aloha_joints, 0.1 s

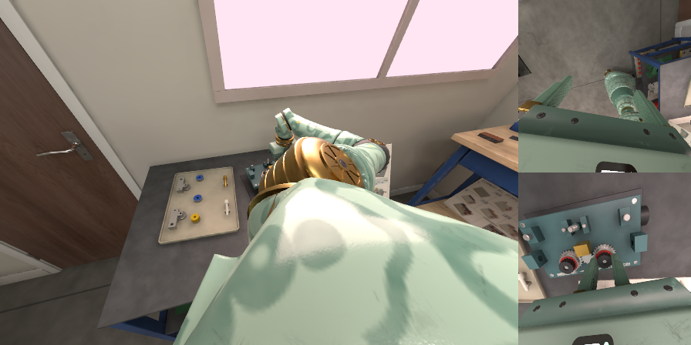R joints 125 131 -117 96 -145 108 165, 130 -667 100, 1 -1 -100, -77 -64 0, 24. L joints 135 51 -111 88 159 -128 80, 466 332 425, 1 0 -100, 0 -100 0, 110. Torso joints 398. Base. Head -74 42. Camera 69 -82 591, 20 -71 -67, -96 -27 0
[2.351, 0.897, -1.939, 1.529, 2.779, -2.231, 1.393, 1.00, 2.187, 2.290, -2.036, 1.669, -2.523, 1.886, 2.875, 0.22, 0.398, 0.000, 0.000, 0.000, -1.300, 0.739]

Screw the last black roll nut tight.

[2.349, 0.900, -1.938, 1.529, 2.776, -2.230, 1.390, 1.00, 2.178, 2.288, -2.021, 1.679, -2.522, 1.894, 2.873, 0.00, 0.398, 0.000, 0.000, 0.000, -1.299, 0.739]
